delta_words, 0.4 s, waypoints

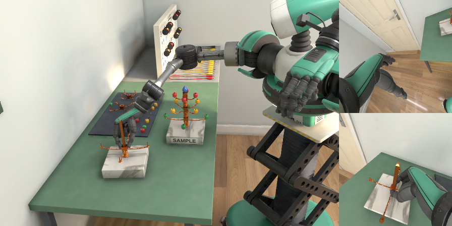R -199 624 942, -3 87 -48, -100 -1 5, 6, tips 15 33 124, 15 63 125, 7 45 63, -10 42 57, -22 41 52. L 291 350 673, 0 100 0, 86 0 51, 96, tips 15 12 123, 21 -106 124, 4 -106 125, -13 -107 122, -28 -104 102. Base. Camera 1537, -3 47 88, 100 6 0

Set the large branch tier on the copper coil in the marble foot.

R right 1 up 8 away 4 tipaway 0 open 4t500498500i500503500m500499500r500500500l500500499 L right 0 B500500500
